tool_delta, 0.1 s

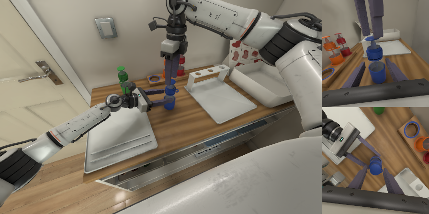R 48 288 429, -2 100 0, 49 1 87, 56. L 27 387 420, 84 27 47, 48 0 -87, 72. Base. Head -20 49. Camera 1340, 0 75 66, 100 0 0

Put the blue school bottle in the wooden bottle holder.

R502500465500512495500 L507479466507500498500 B500500500
